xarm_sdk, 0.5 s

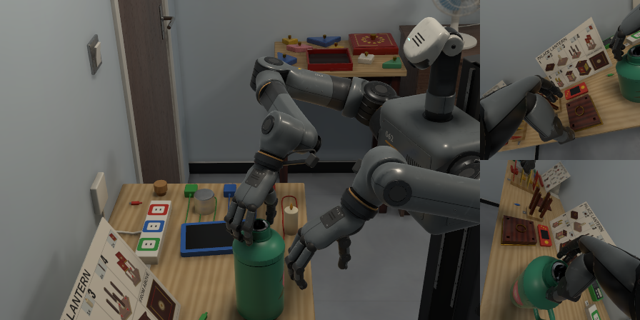R 523 66 1013, -1 -1 -100, 86 51 -1, 67, tips 16 5 123, 27 88 125, 6 89 125, -16 88 121. L 488 310 1089, -1 1 -100, -100 8 1, 70, tips 17 -4 123, 28 -90 125, 6 -90 125, -16 -90 121. Camera 862 1085 1818, -25 -83 -51, -95 31 -4
right.set_servo_cartesian([523.3, 65.5, 1012.5, -179.4, 0.3, 120.6])
right.set_gripper_position(591)
right.move_thumb(16.5, 5.0, 123.4)
right.move_index(27.3, 87.8, 125.0)
right.move_middle(5.6, 88.6, 124.8)
right.move_ring(-16.3, 87.9, 121.4)
left.set_servo_cartesian([488.0, 310.4, 1088.6, 179.4, 0.3, -94.5])
left.set_gripper_position(620)
left.move_thumb(17.0, -3.5, 123.5)
left.move_index(27.5, -90.1, 125.0)
left.move_middle(5.6, -90.0, 124.8)
left.move_ring(-16.5, -90.0, 121.2)

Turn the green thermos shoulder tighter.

right.set_servo_cartesian([524.9, 64.0, 1011.9, -179.7, -0.2, 173.3])
right.set_gripper_position(584)
right.move_thumb(16.1, 5.5, 123.4)
right.move_index(27.4, 88.0, 125.0)
right.move_middle(5.6, 88.7, 124.9)
right.move_ring(-16.5, 88.2, 121.4)
left.set_servo_cartesian([488.0, 310.4, 1088.3, 179.4, 0.4, -94.5])
left.set_gripper_position(623)
left.move_thumb(16.8, -3.4, 123.8)
left.move_index(27.2, -90.4, 124.9)
left.move_middle(5.6, -90.4, 124.7)
left.move_ring(-16.2, -90.3, 121.2)
